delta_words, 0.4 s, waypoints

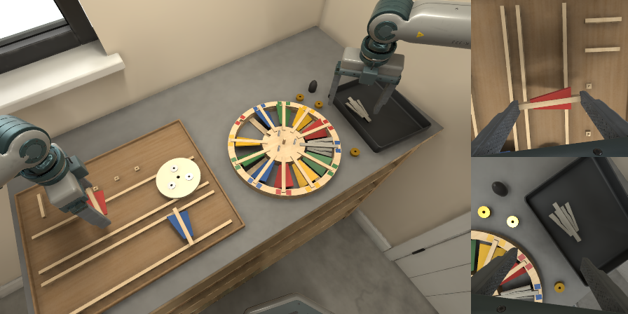R 312 589 514, 7 100 4, 94 -6 -33, 111. L -352 598 232, -1 100 0, -59 0 80, 106. Base. Camera 1549, -3 86 51, 100 3 0

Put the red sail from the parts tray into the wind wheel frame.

R left 15 up 1 near 15 tipnear 3 ccw 14 tipleft 4 L right 132 away 88 ccw 6 close 10 B500500500
